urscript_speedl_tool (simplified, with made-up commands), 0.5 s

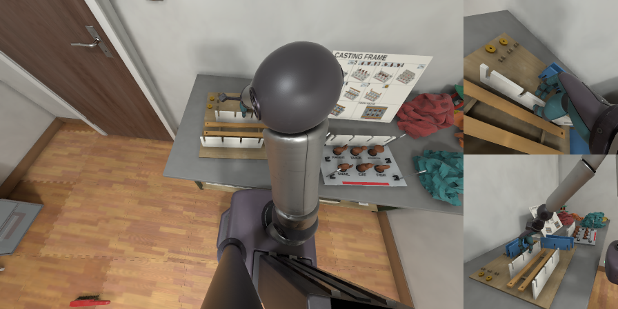R 60 583 518, 0 100 0, 6 0 100, 20, tips 15 29 124, 24 64 125, 6 64 125, -10 40 66, -21 40 59. Base. Camera 671, 0 90 44, 100 0 0

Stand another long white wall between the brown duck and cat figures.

speedl(in_tool([0.000, 0.001, 0.009, 0.00, 0.00, 0.00]), a=5)
rq_move(217)
set_thumb([0.000, 0.009, 0.001])
set_index([0.000, -0.010, 0.000])
set_middle([0.000, -0.010, 0.000])
set_ring([0.000, 0.000, 0.000])
set_little([0.000, 0.000, 0.000])
set_base([0.000, 0.000, 0.000])
